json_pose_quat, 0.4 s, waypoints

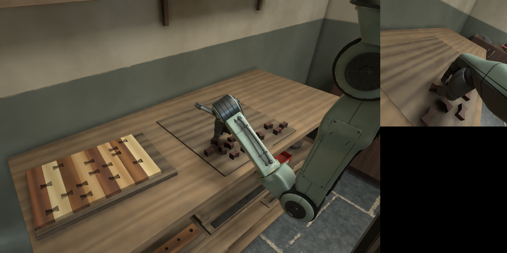R 491 -122 64, 27 -1 -96, 14 -99 5, 8, tips 19 37 149, 21 76 150, 8 52 90, -13 48 80. Base. Camera 38 557 649, 56 -61 -56, -74 -67 0
{"arm": {"position": [0.491, -0.122, 0.064], "rotation": [0.015, 0.988, 0.070, 0.134], "gripper": 0.008, "thumb": [0.019, 0.037, 0.149], "index": [0.021, 0.076, 0.150], "middle": [0.008, 0.052, 0.090], "ring": [-0.013, 0.048, 0.080]}, "base": [0.000, 0.000, 0.000]}

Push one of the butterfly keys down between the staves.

{"arm": {"position": [0.503, -0.118, 0.044], "rotation": [0.015, 0.988, 0.075, 0.134], "gripper": 0.009, "thumb": [0.020, 0.036, 0.149], "ring": [-0.013, 0.048, 0.079]}}
